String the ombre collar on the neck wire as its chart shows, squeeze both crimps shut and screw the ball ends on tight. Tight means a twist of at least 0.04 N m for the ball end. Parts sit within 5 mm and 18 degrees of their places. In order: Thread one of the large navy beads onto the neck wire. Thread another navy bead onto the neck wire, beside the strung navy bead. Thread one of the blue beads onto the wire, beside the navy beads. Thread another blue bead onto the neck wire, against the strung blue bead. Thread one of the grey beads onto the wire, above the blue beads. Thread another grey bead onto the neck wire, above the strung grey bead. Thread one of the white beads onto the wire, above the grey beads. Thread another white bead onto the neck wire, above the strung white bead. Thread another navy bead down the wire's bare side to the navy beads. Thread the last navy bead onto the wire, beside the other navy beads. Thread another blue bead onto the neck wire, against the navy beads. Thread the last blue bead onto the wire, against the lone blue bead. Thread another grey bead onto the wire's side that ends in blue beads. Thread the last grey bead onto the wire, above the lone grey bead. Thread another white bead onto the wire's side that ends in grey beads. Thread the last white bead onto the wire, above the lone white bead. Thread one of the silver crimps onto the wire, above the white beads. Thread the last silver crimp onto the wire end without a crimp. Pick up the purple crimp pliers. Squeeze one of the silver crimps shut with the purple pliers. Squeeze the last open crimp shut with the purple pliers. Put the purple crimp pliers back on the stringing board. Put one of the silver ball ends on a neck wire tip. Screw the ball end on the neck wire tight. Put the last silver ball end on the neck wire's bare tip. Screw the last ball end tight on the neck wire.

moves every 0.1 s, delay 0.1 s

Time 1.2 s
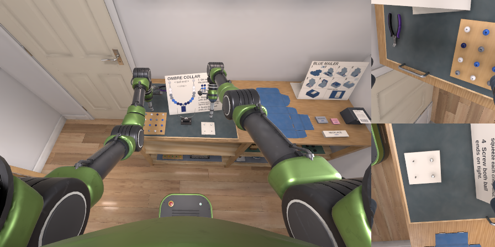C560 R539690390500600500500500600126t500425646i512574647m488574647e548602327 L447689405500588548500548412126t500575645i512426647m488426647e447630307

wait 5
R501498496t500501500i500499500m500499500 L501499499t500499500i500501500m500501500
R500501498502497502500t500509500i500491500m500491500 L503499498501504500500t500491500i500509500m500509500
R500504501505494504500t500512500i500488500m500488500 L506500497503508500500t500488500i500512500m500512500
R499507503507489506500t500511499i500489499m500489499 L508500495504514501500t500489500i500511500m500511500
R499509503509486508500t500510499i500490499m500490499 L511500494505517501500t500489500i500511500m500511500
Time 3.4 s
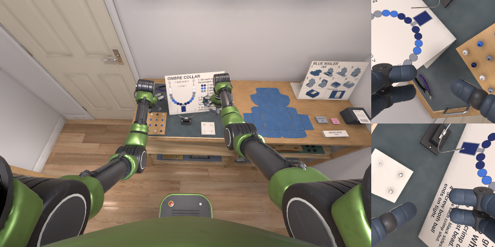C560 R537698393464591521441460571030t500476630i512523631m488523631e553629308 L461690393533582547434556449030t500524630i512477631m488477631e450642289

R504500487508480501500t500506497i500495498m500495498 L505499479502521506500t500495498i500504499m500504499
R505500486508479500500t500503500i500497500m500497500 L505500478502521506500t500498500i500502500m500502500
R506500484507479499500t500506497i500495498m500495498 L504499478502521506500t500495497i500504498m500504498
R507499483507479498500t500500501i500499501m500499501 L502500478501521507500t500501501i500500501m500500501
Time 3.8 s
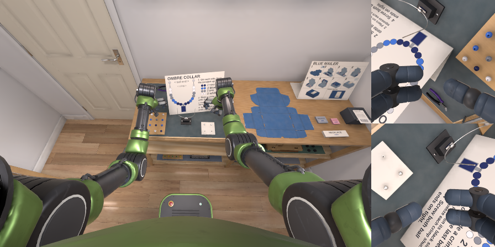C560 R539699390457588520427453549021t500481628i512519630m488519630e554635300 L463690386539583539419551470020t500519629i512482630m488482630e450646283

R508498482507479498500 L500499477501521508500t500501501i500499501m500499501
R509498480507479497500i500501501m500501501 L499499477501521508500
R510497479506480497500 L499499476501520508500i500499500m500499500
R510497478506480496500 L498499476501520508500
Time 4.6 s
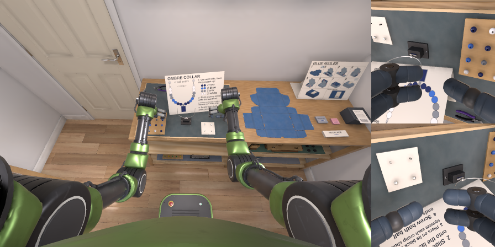C560 R546697376456589510410456497020t500481629i512518631m488518631e556646283 L462690370537591520407533518020t500519629i512482631m488482631e450650271

R516494475504480492500 L491497476499519511500
R517493474504480491500 L490497476499519511500
R517492474504481490500 L489495476499519511500
R518491474503481490500 L488494476498519511500
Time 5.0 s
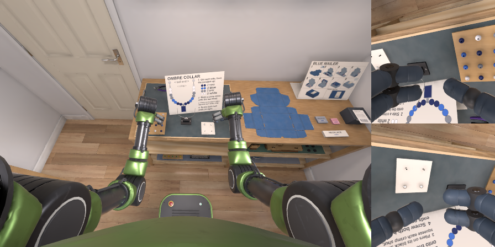C560 R551696367463593505410466472020t500481629i512518631m488518631e557650274 L459689361528595511411521540020t500519629i512482631m488482631e450652264

R519489474503481489500 L487494477498518512500
R520488474502481489500 L486493478498518512500
R520487473502482488500 L485493478498517513500
R521487473502483487500 L485492479498516512500
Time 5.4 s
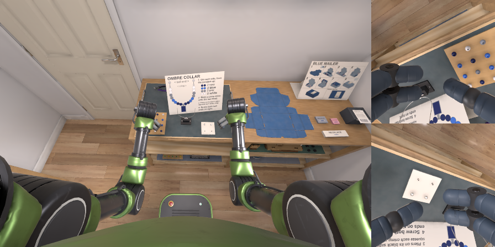C560 R559692358475597501416479450020t500481629i512518631m488518631e558652264 L454687353515599504420510559020t500519629i512482631m488482631e449653257

R522485473501483487500 L487492482498514511500
R521484475501484487500 L490493486499511508500
R518486478500487488500 L494496492499507505500
R514489483500490491500 L497498496
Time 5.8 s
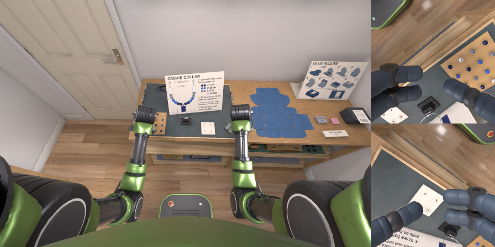C560 R567687349491600499427493432020t500481629i512518631m488518631e558654254 L449685346502600500431501573020t500519629i512482631m488482631e448654252

R509493490500494494500
hold
hold
hold
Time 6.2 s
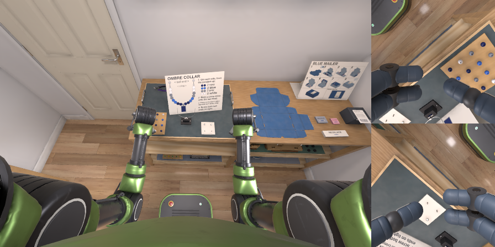C560 R571684345500600499433500426020t500481629i512518631m488518631e558654250 L448684346500600499434501575020t500519629i512482631m488482631e448654251

R499499498
hold
hold
L500499498
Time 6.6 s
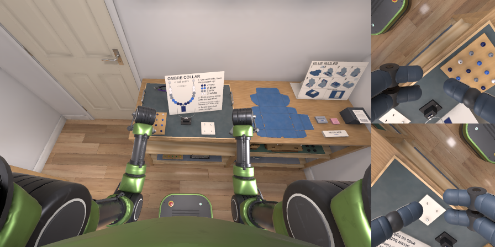C560 R571684345500600499433500426020t500481629i512518631m488518631e558654249 L448684345500600499433501575020t500519629i512482631m488482631e448654251

R499499498
L500499498
hold
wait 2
B503500500
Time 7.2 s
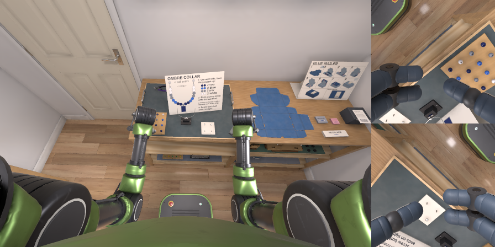C560 R571684344500600499433500426020t500481629i512518631m488518631e558654249 L449684345500600499433501575020t500519629i512482631m488482631e448654251

B511501499
B523502499
B535503498
B543504497
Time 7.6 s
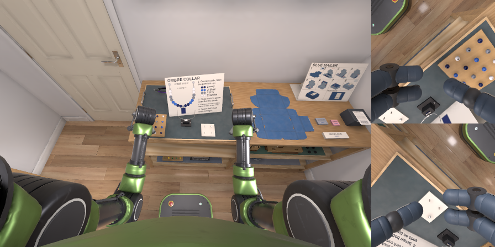C560 R571683346500600500433500426020t500481629i512518631m488518631e558654251 L448683347500600500433500575020t500519629i512482631m488482631e448654252

B548504497
B550504497
B548504497
B543504498
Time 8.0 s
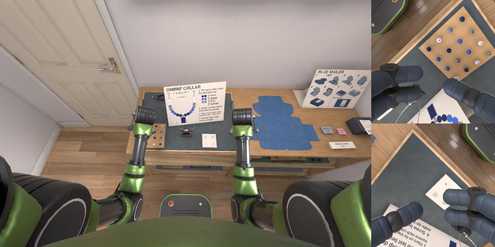C560 R571684344500600499433499426020t500481629i512518631m488518631e558654246 L449684345500600499433501575020t500519629i512482631m488482631e449654247

B535503498
B524502498
B512501499
hold
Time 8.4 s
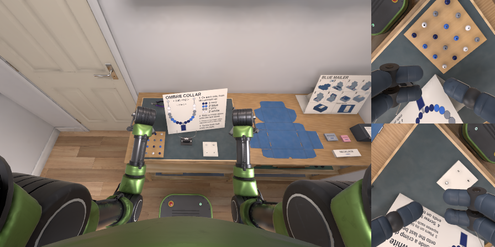C560 R571684343500600499433499426020t500481629i512518631m488518631e558654246 L449684344500600499433501575020t500519629i512482631m488482631e448654247

hold
hold
hold
hold
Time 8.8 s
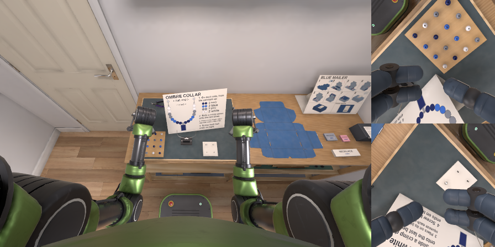C560 R571684344500600500433500426020t500481629i512518631m488518631e558654250 L448684345500600500433500575020t500519629i512482631m488482631e448654252

hold
hold
hold
hold
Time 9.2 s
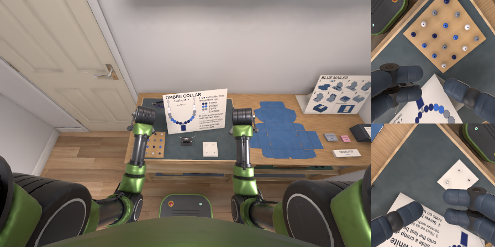C560 R571684344500600499433499426020t500481629i512518631m488518631e558654249 L449684345500600499433501575020t500519629i512482631m488482631e448654250

hold
hold
hold
R500503500 L500503500
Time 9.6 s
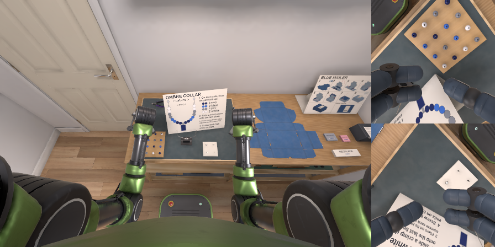C560 R571684344500600499433500426020t500481629i512518631m488518631e558654249 L449684345500600499433501575020t500519629i512482631m488482631e448654251

R500509499e500509500 L500509499e500509500
R500518498e500518500 L500518498e500518500
R500524498e500525500 L500524498e500525500
R500524499e500525501 L500524499e500525501
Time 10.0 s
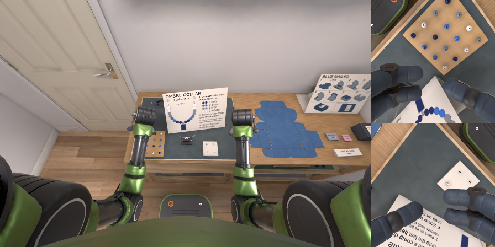C560 R571685344500600499433500426020t500481629i512518631m488518631e558653249 L449685345500600499433501575020t500519629i512482631m488482631e448653251

R500520499e500523502 L500520499e500523502
R500512499e500515502 L500512499e500515502
hold
hold
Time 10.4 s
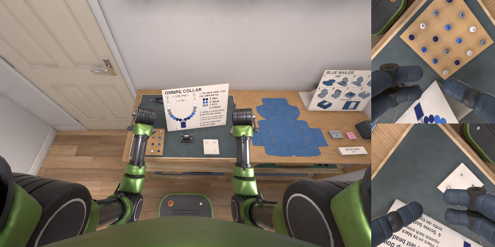C560 R571684344500600499433499426020t500481629i512518631m488518631e558654249 L449684345500600499433501575020t500519629i512482631m488482631e448654251

hold
L503513493
L507527487
L512543481
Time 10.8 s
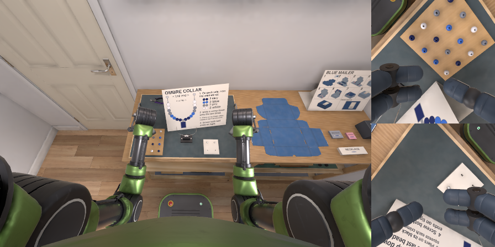C560 R571684344500600499433500426020t500481629i512518631m488518631e558654249 L449687344500600499433501575020t500519629i512482631m488482631e448654250

L514552478
L514559478501500500500
L513561480
L510559483
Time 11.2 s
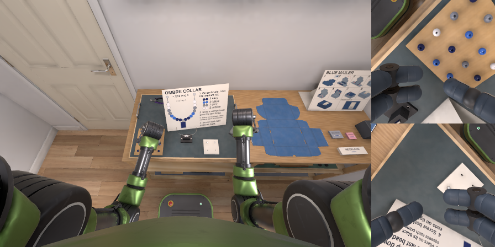C560 R571684344500600499433500426020t500481629i512518631m488518631e558654249 L454706337500600499433500575020t500519629i512482631m488482631e446654241

L507554488
L504544492
L502533496
L501519498
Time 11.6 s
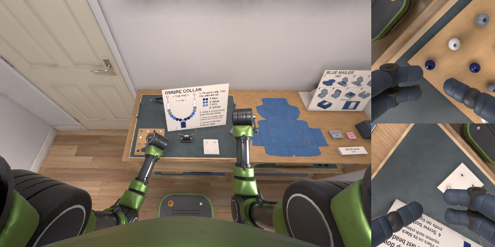C560 R571684344500600499433500426020t500481629i512518631m488518631e558654249 L457725333500600500433500575020t500519629i512482631m488482631e445654238

hold
hold
hold
L500506499
L501513499
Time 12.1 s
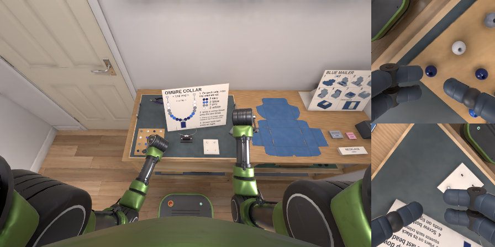C560 R571684344500600499433500426020t500481629i512518631m488518631e558654249 L457728333500600500433500575020t500519629i512482631m488482631e445654239

L501519500
L501520500
L500516499
L500510499
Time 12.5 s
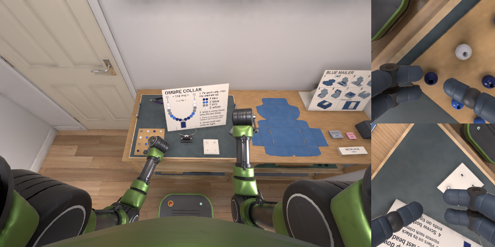C560 R571684344500600499433500426020t500481629i512518631m488518631e558654249 L457734333500600500433500575020t500519629i512482631m488482631e446654240

hold
hold
Lt500501501
Lt500497501i500504500m500504500
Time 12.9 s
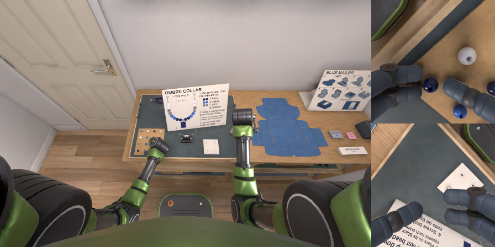C560 R571684344500600499433500426020t500481629i512518631m488518631e558654249 L457736333500600500433500575020t500519629i512482631m488482631e446654241

Lt500496501i500505500m500505500
L500502499t500496501i500505500m500505500
Lt500496501i500505500m500505500
Lt500496501i500505500m500505500
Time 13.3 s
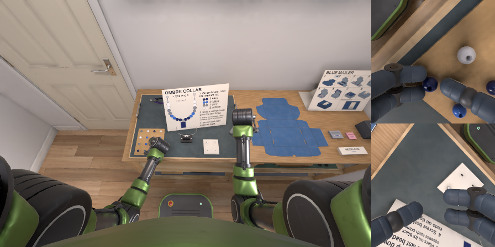C560 R571684344500600499433500426020t500481629i512518631m488518631e558654249 L457736334500600500433500575012t500515629i512486631m488486631e446654241

Lt500496501i500505500m500505500
Lt500500499i500501499m500501499
Lt500498498i500502498m500501498
Lt500496497i500503497m500502497
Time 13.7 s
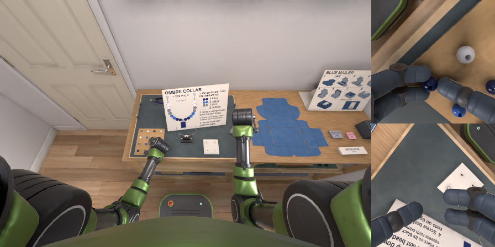C560 R571684344500600499433500426020t500481629i512518631m488518631e558654249 L457736334500600500433500575006t500513629i512489631m488490631e446654241

Lm500503498
hold
hold
L500496498t500497499
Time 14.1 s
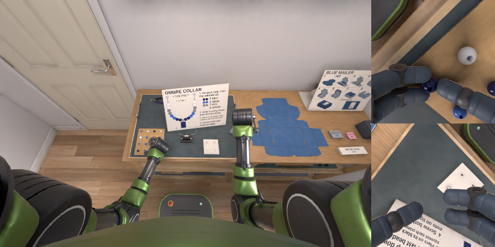C560 R571684344500600499433500426020t500481629i512518631m488518631e558654249 L457737333500600500433500575005t500512627i512489630m488490629e446654241

L500492499
L500484499
L500478499
L503467501
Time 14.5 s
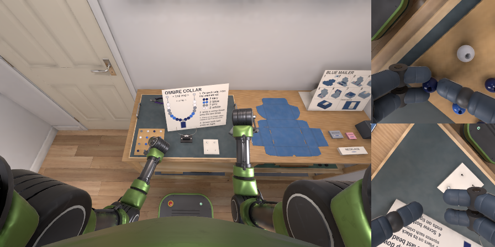C560 R571684344500600499433500426020t500481629i512518631m488518631e558654249 L457734333500600500433500575005t500512628i512489630m488490629e446654240

L507458504
L513450509
L519447513
L526447518
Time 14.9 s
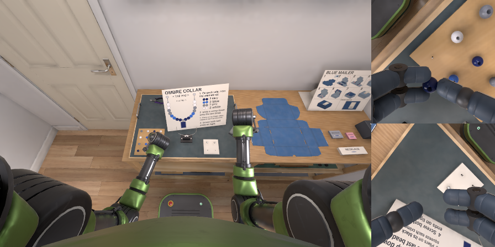C560 R571684344500600499433500426020t500481629i512518631m488518631e558654249 L459720335500600500433500575005t500512628i512489630m488490629e446654240

L531450521
L535454524
L538458526
L540465528
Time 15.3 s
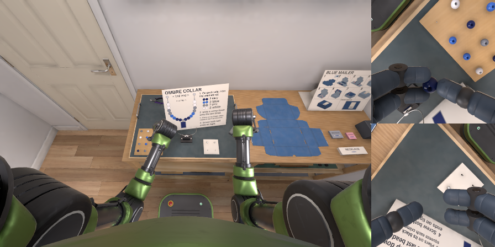C560 R571684344500600499433500426020t500481629i512518631m488518631e558654249 L470702342500600500433500575005t500512628i512489630m488490629e449654249

L540472528
L536482525
L529490520
R499499499 L518496512
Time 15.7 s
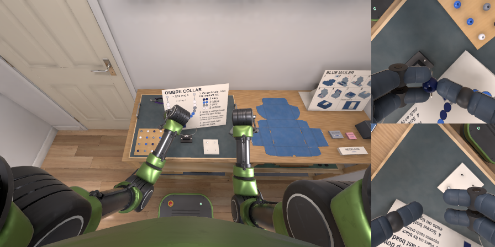C560 R571684344500600499433500426020t500481629i512518631m488518631e557654249 L484691353500600500433500575005t500512628i512489630m488490629e457652264

hold
hold
hold
hold
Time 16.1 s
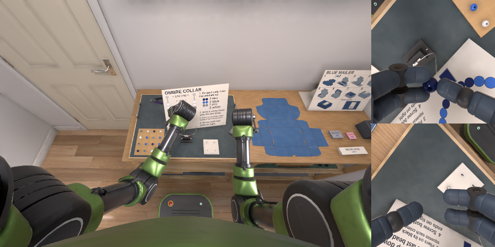C560 R571684344500600499433500426020t500481629i512518631m488518631e557654249 L489690356500600500433500575005t500512628i512489630m488490629e460650268

hold
hold
L499500500
hold
hold
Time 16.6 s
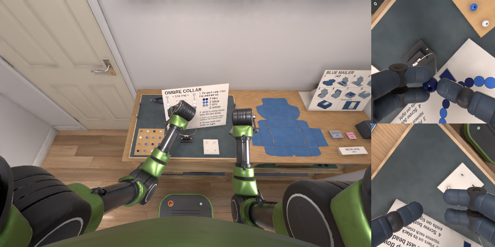C560 R571684344500600499433500426020t500481629i512518631m488518631e557654249 L488690356500600500433500575005t500512628i512489630m488490629e460650268

hold
L497504500
L494508501i500504498m500502500
L495510501
L497509500
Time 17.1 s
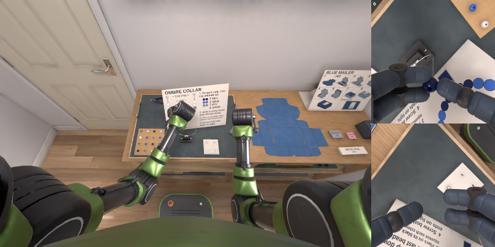C560 R571684344500600499433500426020t500481629i512518631m488518631e557654249 L487692357500600500433500575005t500512628i512489630m488490630e460650268

L499509499
L499508499i500503499m500502499
L499506500t500499500i500501500m500501500
L499504499t500501500i500499500m500499500
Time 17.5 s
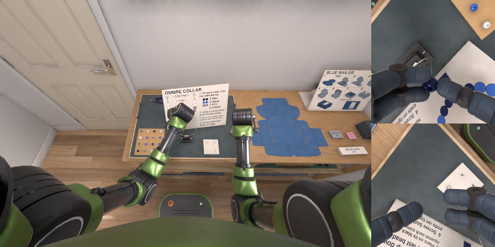C560 R571684344500600499433500426020t500481629i512518631m488518631e558654249 L487696357500600500433500575005t500512628i512489630m488490630e459651268

L499502499t500502500i500498500m500498500
Lt500503500i500497500m500496500
Lt500504500i500496500m500495500
Lt500505500i500495500m500494500
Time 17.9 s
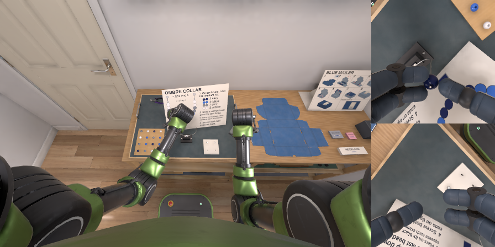C560 R571684344500600499433500426020t500481629i512518631m488518631e558654249 L487697357500600500433500575011t500515628i512487630m488487630e459651267

Lt500504501
Li500497500
L500495499
L500489499
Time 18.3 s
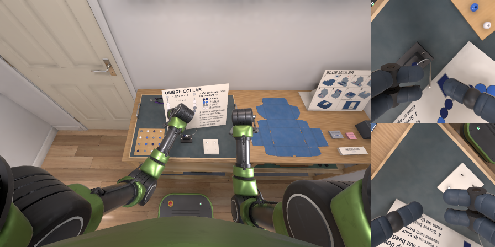C560 R571684344500600499433500426020t500481629i512518631m488518631e558654249 L487697357500600500433500575020t500519629i512482630m488482631e459651267

L495482498
L489479495
L477483491
L466491487
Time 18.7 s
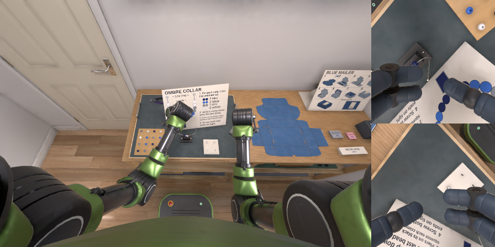C560 R571684344500600499433500426020t500481629i512518631m488518631e557654249 L484691356500600500433500575020t500519629i512482630m488482631e459651267

L455500483
L449507480
L445513479
L445518479
